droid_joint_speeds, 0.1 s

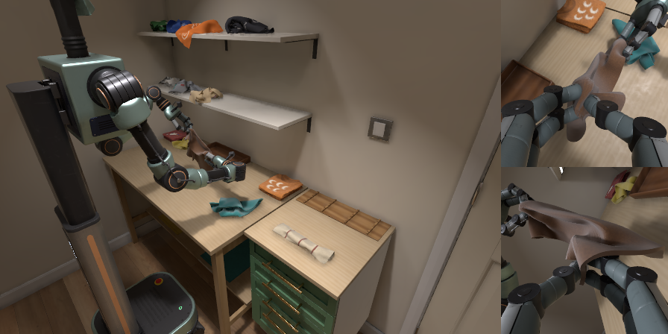R joints 12 4 65 90 -88 48, 476 -39 211, 4 100 -8, 47 -9 -88, 0, tips 0 -7 146, 12 7 148, -12 6 148. L joints 4 -1 126 30 -101 39, 478 113 320, 39 -52 -76, -88 -46 -13, 0, tips 0 7 143, 12 -10 145, -12 -9 145. Torso joints 869. Base. Camera -213 -1068 816, 60 64 -48, 72 -70 -3

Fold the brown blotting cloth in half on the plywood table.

[-0.09, 0.10, 0.29, 0.05, 0.04, 0.91, 1.00, 0.000, 0.000, 0.000, 0.000, 0.000, 0.000, 0.000, 0.000, 0.000, -0.02, 0.01, -0.05, -0.01, 0.04, -0.43, 1.00, 0.000, 0.000, 0.000, 0.000, 0.000, 0.000, 0.000, 0.000, 0.000, 0.000, 0.000, 0.000, 0.00]
